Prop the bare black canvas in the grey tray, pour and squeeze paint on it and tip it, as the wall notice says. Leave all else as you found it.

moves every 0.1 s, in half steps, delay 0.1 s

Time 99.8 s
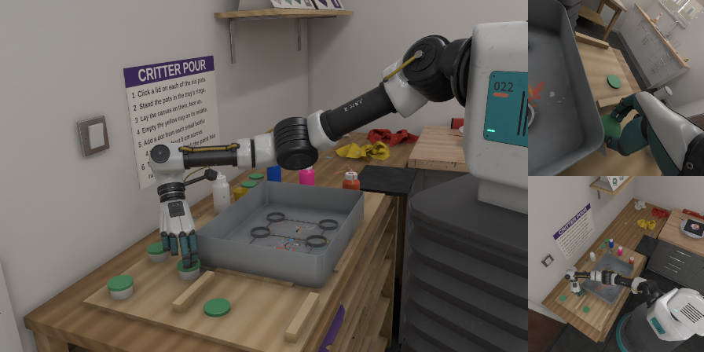C518 R447630490499600500530500405031t515523624i524569625m506569625r490540566l479539560e513566501

Rt501507499i500498500m500498500r500500497l500500497
hold
R505518497r500500497
R505500497r500500497l501500498
R505484497
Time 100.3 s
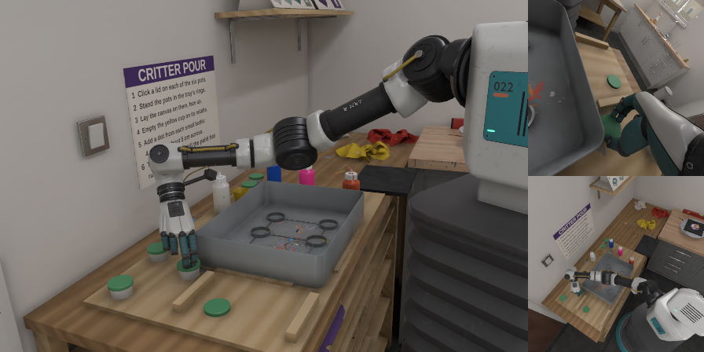C518 R447630490500600500530500405030t515524624i524570625m506568625r490540563l479539557e512566501

R505468497t501506500m500499500r500500497l500500498
R514464483501498502500t500500501i500501500m500501500r500500499
R530476455501494502500t499490501i500509501m500509501r500500501l500500501
R547488426500488500500t499479501i500518501m500518501r500501504
R560492400500484500500t500477500i500519500m500519500r500500504
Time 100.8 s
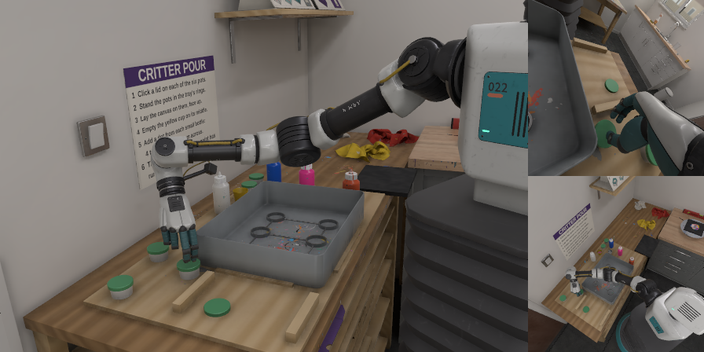C518 R450625485500600501533501406031t515525624i524572625m506572625r490540561l479539556e519568510

R565494387500482500500r500501503l500500502
R567494383497480499500t500492500r500500502
R557494399497482499500m500502500l500500502
R545494425500486500500l500500502
R529496454500492500500
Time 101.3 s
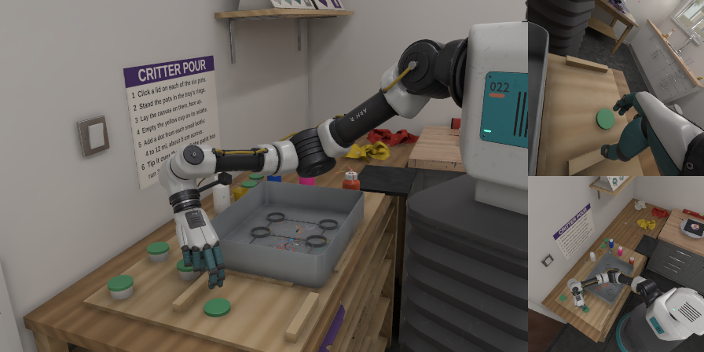C518 R464624461500600500546500411068t515505624i524589625m506588625r490540565l479539558e524575509

R512496479
hold
hold
hold
hold
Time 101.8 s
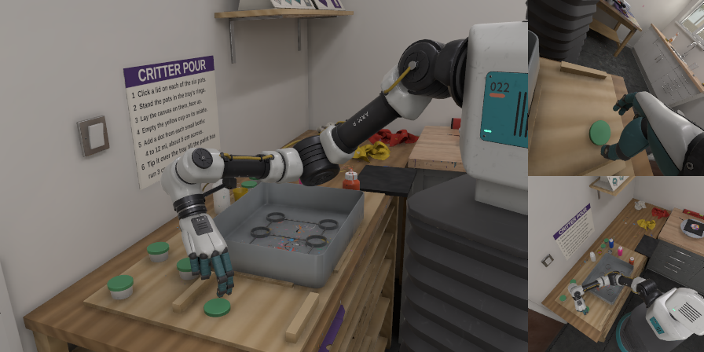C518 R468624455500600500549500413068t515505625i524589625m506588625r490540566l478539559e525578506

hold
R502520499
R502544499
R502556499
R502552499
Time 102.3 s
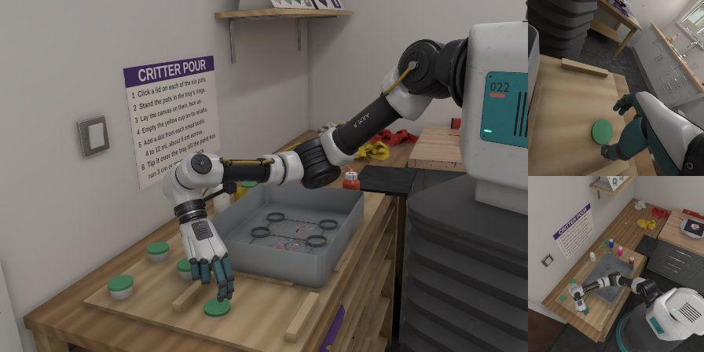C518 R468629455500600500549500413068t515505625i524589625m506588625r490540566l478539559e526580504

R501542497500500500500
R501530497t500505500i500493500m500494500
R502512499t500511500i500487500m500488500
Rt500511500i500487500m500488500
Rt500511500i500495500m500490500
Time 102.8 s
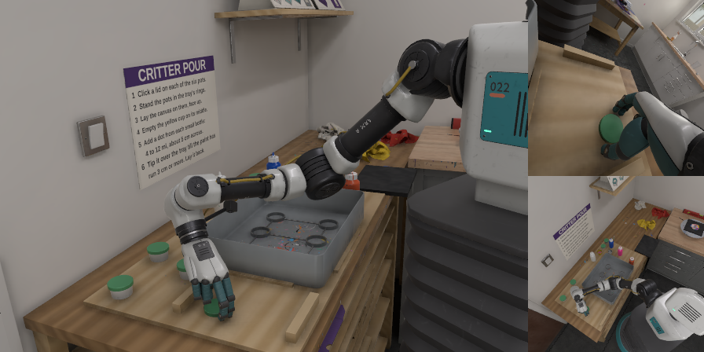C518 R467638455500600500549500413061t515508625i524583625m506584625r490540566l478539559e527584499

R502502499t500498500i500501500
Rt501502500i500499500m500499500
Rt501506499i500496500m500498499r500500497l500500497
Rt501507499l501500497
R500496500t501508500i500496500m500497500
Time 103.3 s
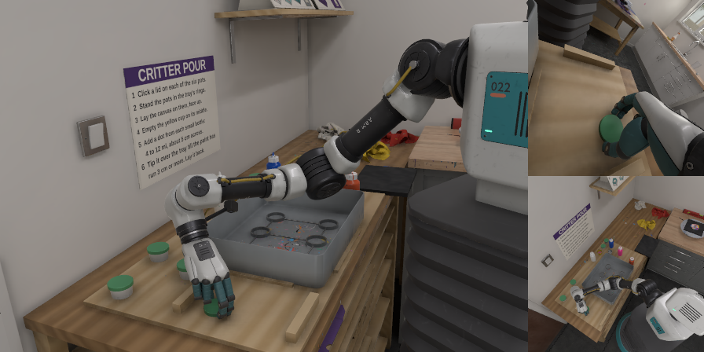C518 R468638455500600500549500413052t515510625i524578625m506578625r490540565l478539559e527584499

R497476503500504500500t500508500i499495500m500496500r500500497l501501498
R490452507500510500500
R469432519500526500500m500495499r500500497l500500498
R448424530500544500500r500500497l500500498
R431418541500558500500
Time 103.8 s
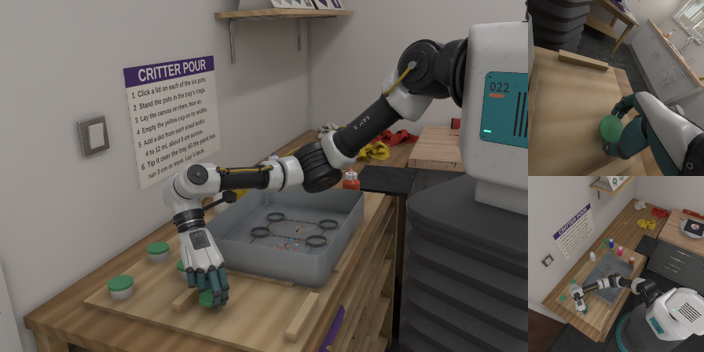C518 R464631457500600500542500409051t515511625i524577626m506578625r491540561l479540555e526580504

R428418544500562500500
R424418546500562500500m500496499r499501499l500501498
R425418543500562500500
R427420542501560502500
R432426540501556502500r500502499
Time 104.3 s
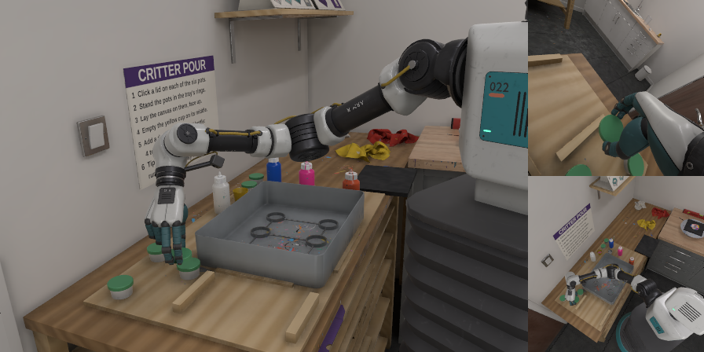C518 R446611468501600500491500400051t515511625i524577626m506577625r490541558l479541552e521565515

R446440531501546502500
R463456521500532500500
R483476510500516500500
hold
hold
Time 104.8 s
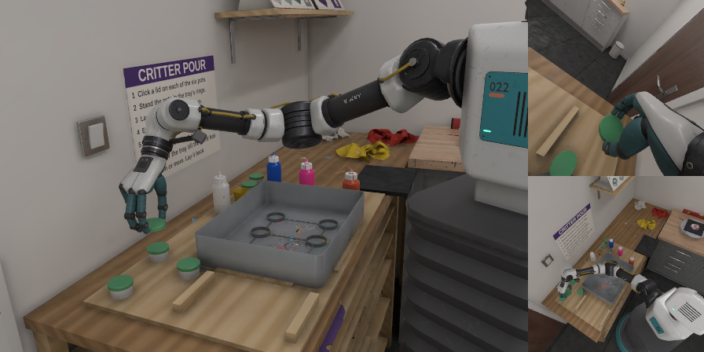C518 R433598475501600500457500410051t515511625i524577626m506577625r490543557l478541552e518559516

R504498498501500502500
hold
hold
hold
B499499498
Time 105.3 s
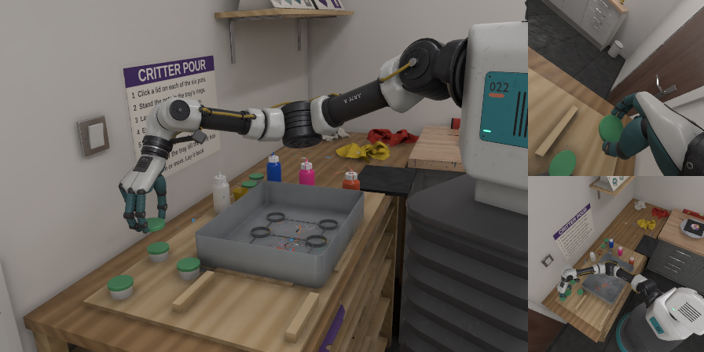C518 R433598475500600500457500410051t515511625i524577626m506577625r490543557l478541552e518559517

B494497491
B488493480
B481489470
B475486461
B469483454
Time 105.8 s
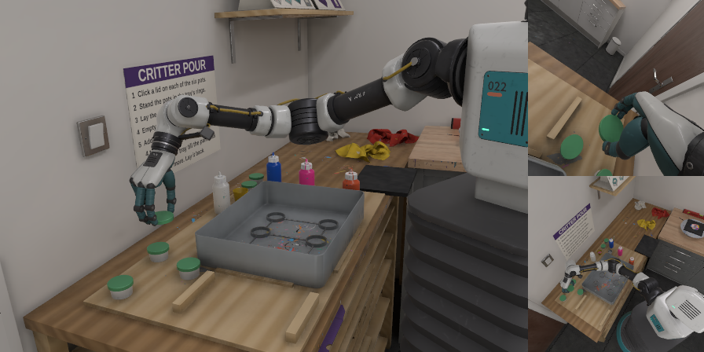C518 R439599492500600500451500413051t515511625i524577626m506577625r490543557l478541552e530558532

B466481447
B463480443
B462480441
B461480439
B462480440
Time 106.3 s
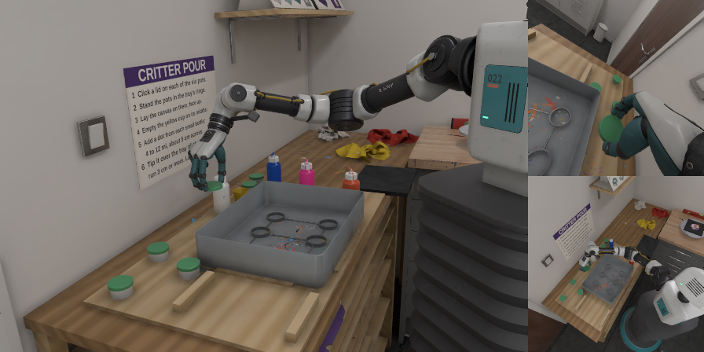C518 R466598545500600500434500425051t515511625i524577626m506577625r490543557l478541552e564559565

B464481444
B468482450
B472484456
B477487463
B482491472
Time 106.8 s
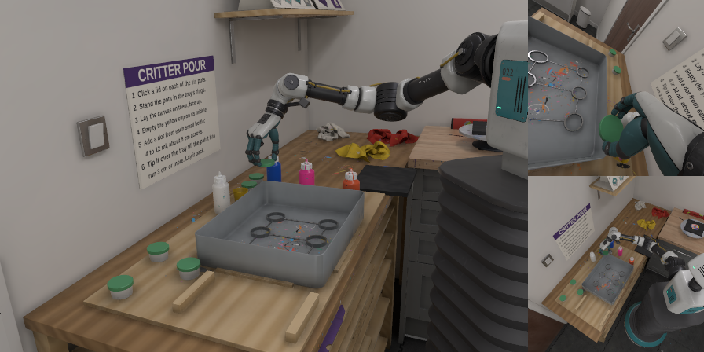C518 R498598584500600500422500437051t515511625i524577626m506577625r490543557l478541552e592559584

B489494483
Rt499508499i500496499 B496497493
hold
hold
hold
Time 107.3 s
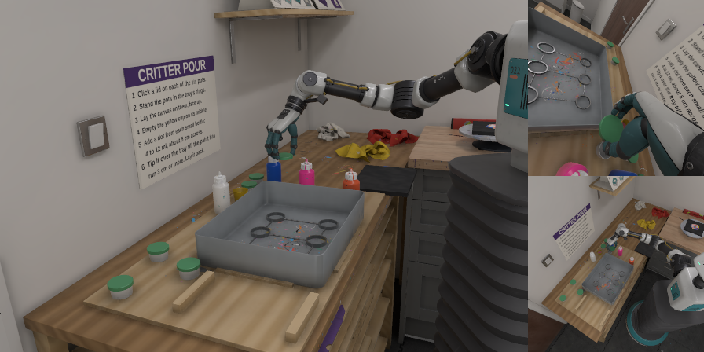C518 R509598595500600500419500442051t514511624i524577625m506577625r490543557l478541552e603559590

hold
hold
hold
R503496497
hold
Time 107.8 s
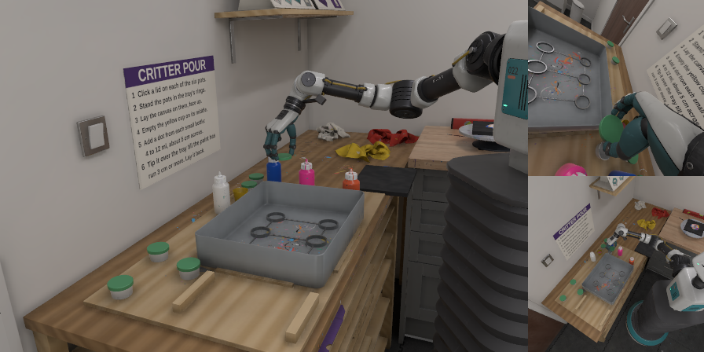C518 R509598595500600500419500442051t514511624i524576625m506577625r490543557l478541552e603559590

Rt501508500
hold
R500500500500502500500
R494522516500514500500
R485550535500528500500
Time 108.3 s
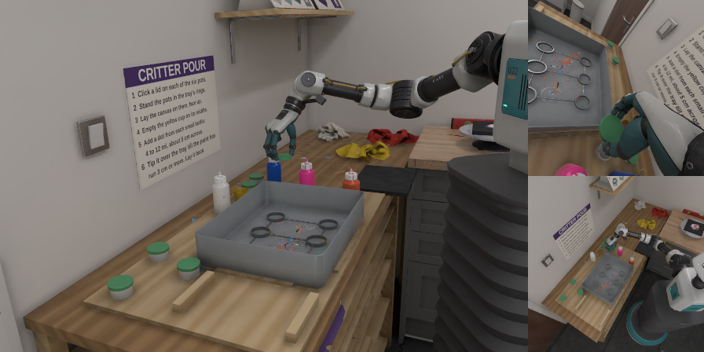C518 R508599595500600500418500443051t514511624i524576625m506577625r490543557l478541552e603560589

R477578555500544500500
R470590564500550500500
R473580556502544499500
R481558540503532501500
R491526519503518501500t502508500
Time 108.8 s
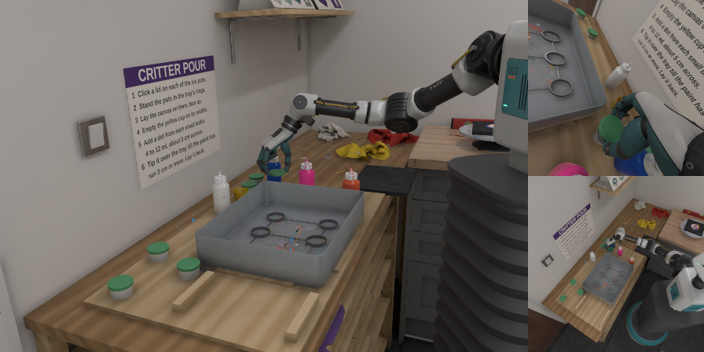C518 R503617608501600499404500472051t514511624i524576625m506577625r490543557l478541552e597568582

R501506506
hold
hold
hold
hold
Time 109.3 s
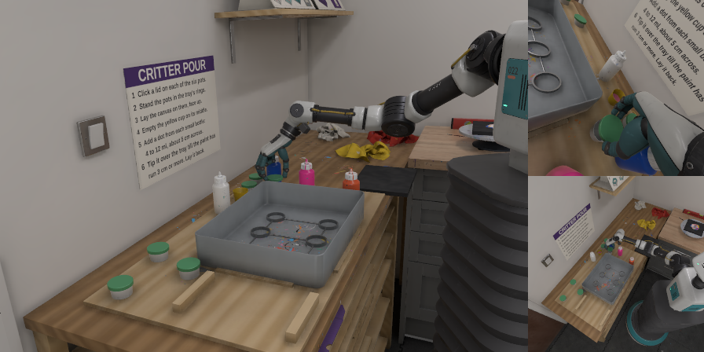C518 R501621611500600500402500480051t515511625i524577625m506577625r490543557l478541552e595569580

R504510498498500514500
R507522497495500527500
R510528498495500528500
R508522498495500522500
R505520497498500514500
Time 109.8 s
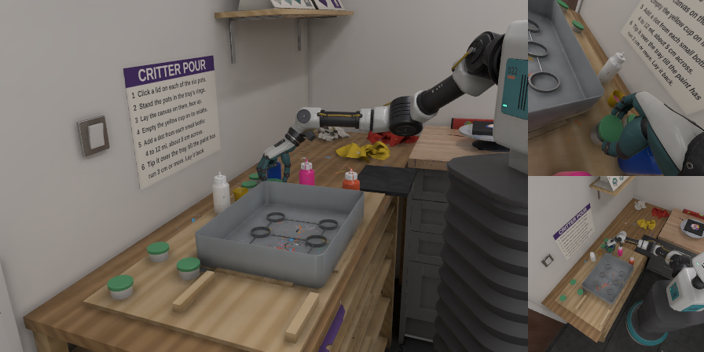C518 R501625611487599497403487480051t515511625i524577625m506577625r490543557l478541552e602570583

R503518497t499508499
R498514496
R496506495
R494502496499500498500
R493500494500500496500
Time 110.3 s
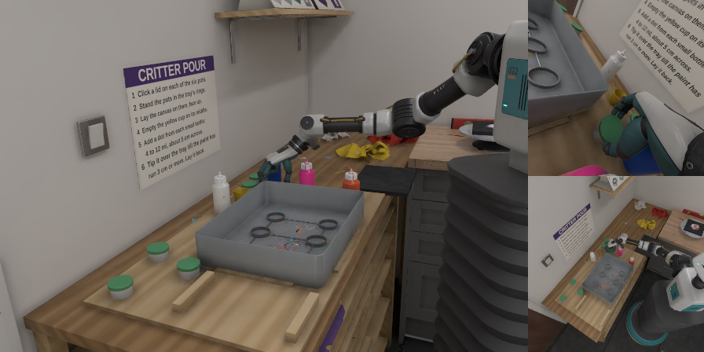C518 R501630611481598496404481480051t514511624i524577625m506577625r490543557l478541552e602572582

R493500494503502488500
R496502495506500480500
R497502497506500475500
R497502497504500476500t501506500i500497500m500498500
R500500496t500502500i500499500m500499500
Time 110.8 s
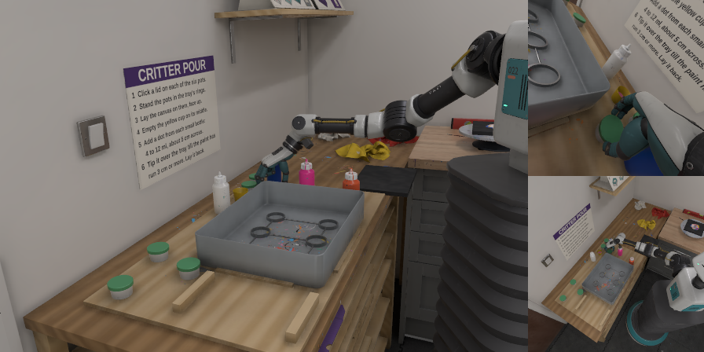C518 R500631611493600499402493480051t514511624i524577625m506577625r490543557l478541552e594572577

R503498497502500495500t500499500i500501500m500501500
Rt500497500i500503500m500503500
Rt500496500i500504500m500504500
hold
Rt500501500i500504500m500504500r500500502l500499502
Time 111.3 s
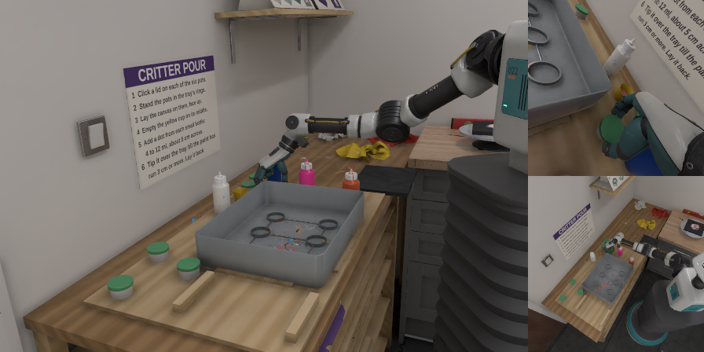C518 R500632611500600500402500480056t514508624i524579625m506580625r490543557l478541552e590572574

Rl500499504
R503492497t501502500r500497504l500499503
R504482498r500498504l501498503
R507474501r500499503l501498503
R506478499t500501500r500500502
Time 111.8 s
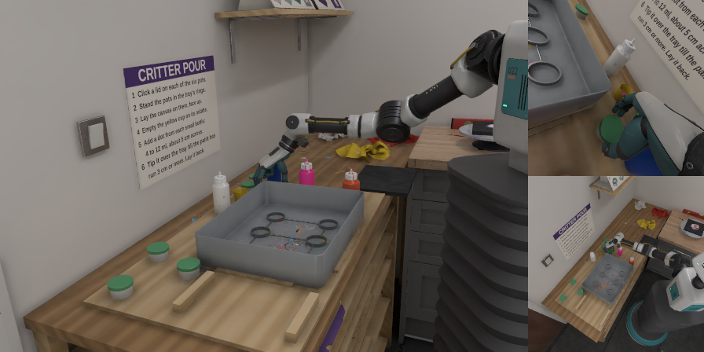C518 R500630611500600500402500480059t515509624i524583625m506584625r490540562l479539556e591571576

R505488497r500500502
Rr500500502l500500501
Rt500506500i499494500m500494500r500500503l500501502
Rt500512500i499488500m500488500
Rt500512500i500488500m500488500
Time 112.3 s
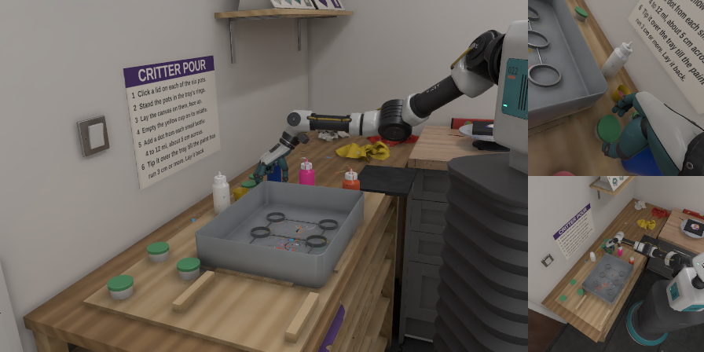C518 R500629611500600500402500480054t515512624i524580625m506581625r490540565l479538559e592571576

Rt500501500i500499500m500499500
Rt500505499i500498499m500498499r500500499l500500499
Rt500503500i500498500m500497500r499500500l501500500
Rt500504500r499500500
Rt500499500i500501500m500501500r500500501
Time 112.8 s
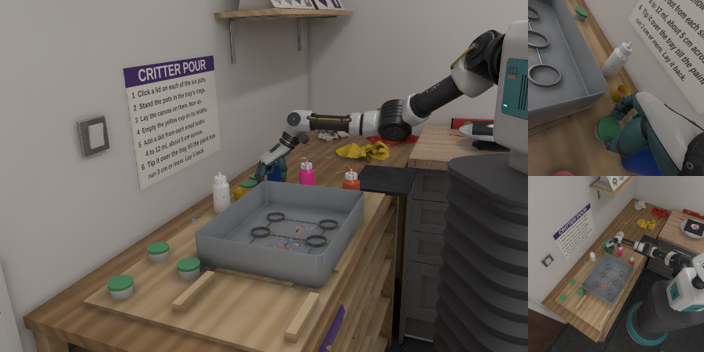C518 R500629611500600500402500480036t515521624i524572625m506573625r490540566l479539559e592571576

Rt500505499i500498500m500498499r500500499l500500499
Rt500499500i500501500m500499500r501500500l499500500
Rt500504500i500497500m500497500r500500499l500500499
Rt500505500i500497500m500497500r500500497l501501498
R503498497t501506499m500497499
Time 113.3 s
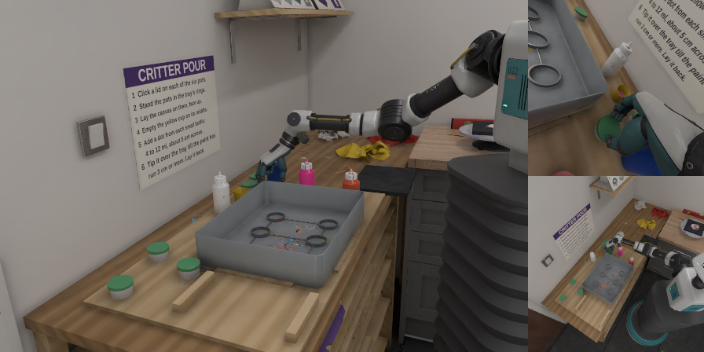C518 R500629611500600500402500480030t515524624i524570625m506569625r490540565l478539559e592571576

R503506497t500498500i500501500m500501500r500500501l500500501
R503516497r500500502
R503522497i500502500
R505528497t499496501r500500501
R505528497t499495501i500503501
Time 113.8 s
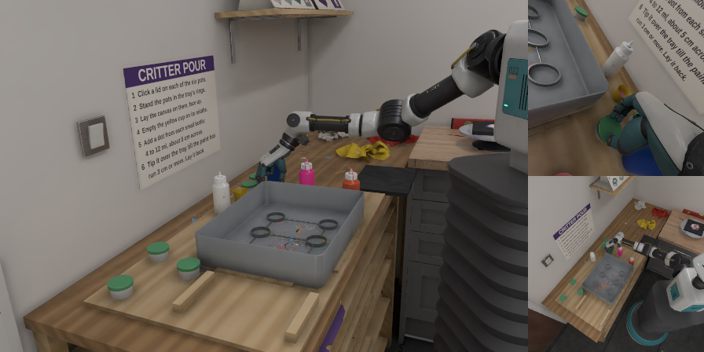C518 R500630611499600500402499480026t516527623i524567625m506569624r490540565l478539559e590571575

Ri500503501m500501501
Rt499494502i500504501
Rt499493502m500502501
Rt498492502
R505518496t498491502i500504501m500502501
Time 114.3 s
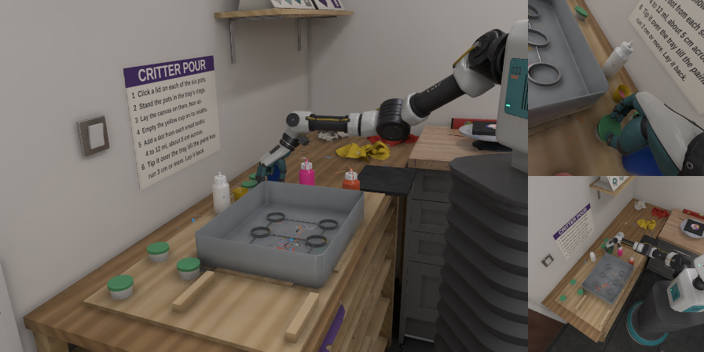C518 R500630611499600500402499480026t516527623i524568625m506569625r490540566l478539559e589571575

R505500496
R505484496t498490502
R505470496t498492502i500502501m500501501
R502458495t500487500i500511500m500512500
R505456496t501486499i500516500m500518500
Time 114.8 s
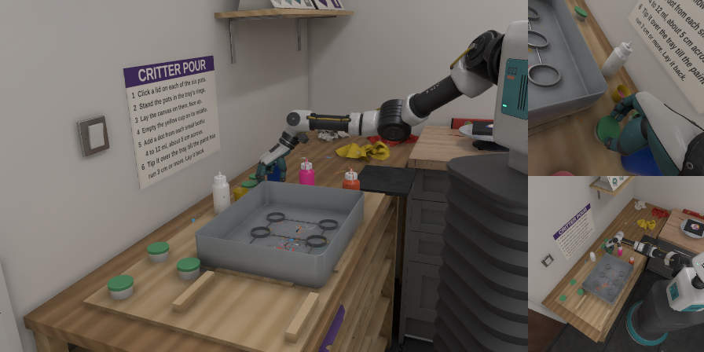C518 R500628611500600500402500480038t514518626i524572626m506571626r490540566l478539559e592571577

R505460496500500500500i500514499
R504466498t501495499m500508499
R503478497
R501486497
hold
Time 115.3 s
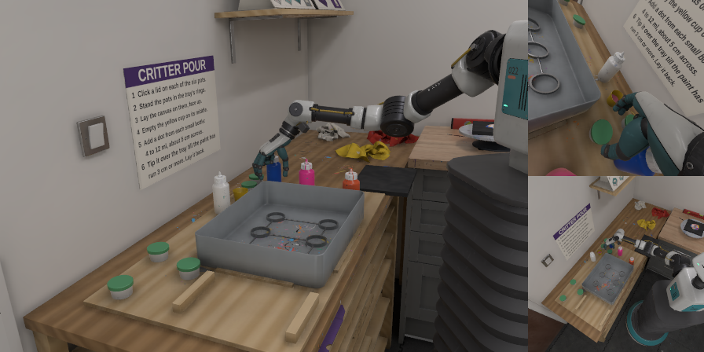C518 R500620611500600500402500480067t515506625i524588625m506588625r490540566l478539559e594569579

hold
hold
R504518498
R502540499
R502554499
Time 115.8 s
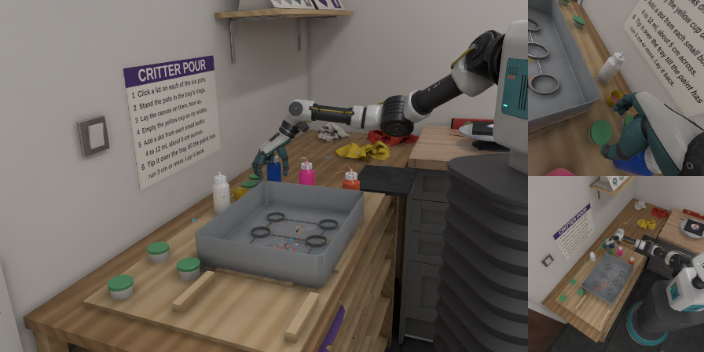C518 R500620611500600500402500480068t515505624i524588625m506588625r490540566l478539559e594569579

R501548497
R501538497
R503526497t500506500i500494500m500494500
R503510497t500512500i500488500m500488500
Ri500488500m500488500
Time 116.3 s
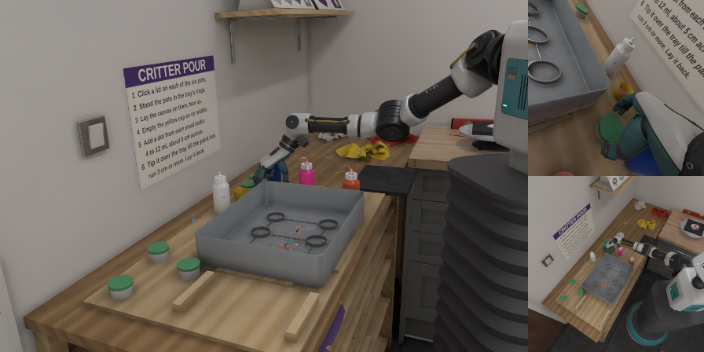C518 R500632611500600500402500480066t515506625i524587625m506587625r490540566l478539559e589571575

Rt500506500i500494500m500493500
Rt500503500i499500500m500501500
R504496498t501508499i500499500m500500499r500500497l501500498
R504492498t501512499i500497500m500498499
R504468498t501510499m500496499r500500497l501501497
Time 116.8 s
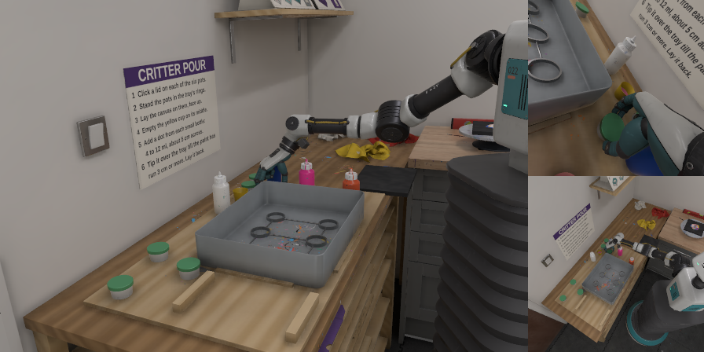C518 R500633611500600500402500480052t515513625i523580626m506580625r490540565l479539559e589572574

R503438497t500511499i499492499m500493499r500500497l501500497
R503406497i499491499r500500497
R506386493500498500500m500493499r500500497l500500498
R514386467500490500500i499493499r500500497l500500498
R522400433500478500500
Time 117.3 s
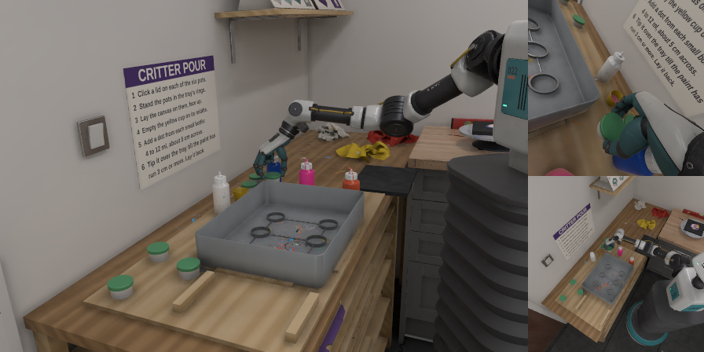C518 R500614611500600500402500479050t515514625i524579625m506579625r490540560l479539555e597567583

R531434400500466500500t501512498r500501497l500501498
R537466380499458498500
R541488369499456498500
R540496367497454499500m500495499r499501499l500501499
R538500368497454499500
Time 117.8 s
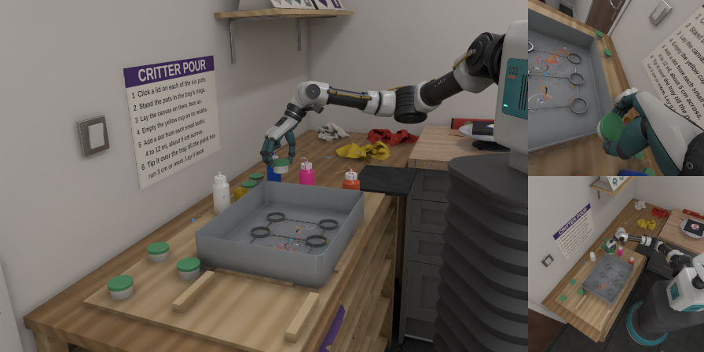C518 R509603584500600501413501450050t515513624i523579625m506579625r490541557l479540552e608562590

R537502371498456501500
R538510368498460501500r500501499l500501499
R539518370498464501500
R536530373499470498500
R535538379499476498500
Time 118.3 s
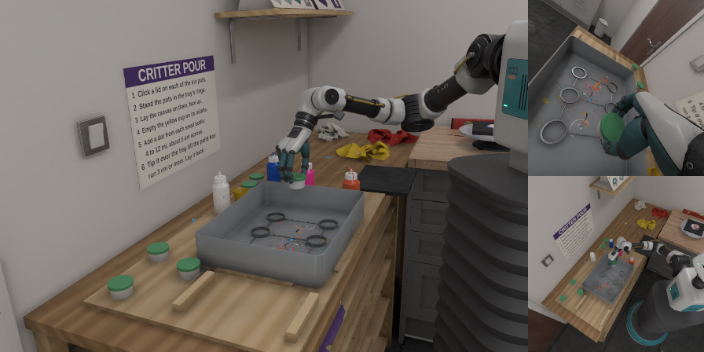C518 R518606552499600500436500423050t515513624i523579625m506579625r490542556l478542551e609575582

R534544381500480500500
R533546390500484500500
R527538411500488500500
R519526436500492500500
R509512467500494500500
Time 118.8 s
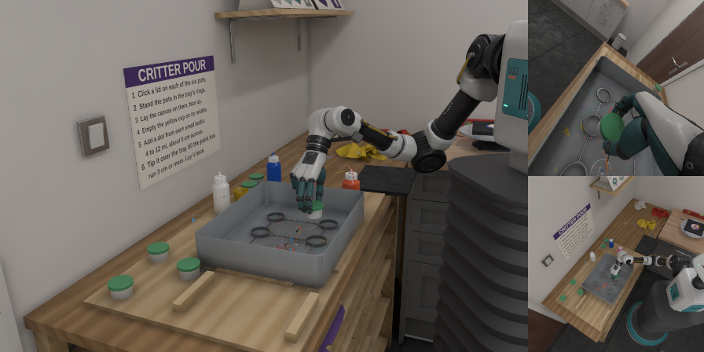C518 R526616528500600500447500415050t515513624i523579625m506579625r490542556l478542551e610594561

hold
hold
R500498500
hold
hold
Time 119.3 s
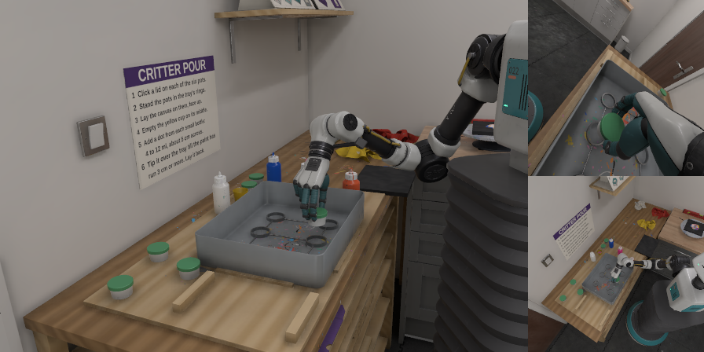C518 R527618524500600500450500414050t515513624i523579625m506579625r490542556l478542551e610597556

hold
R499498498
hold
hold
hold
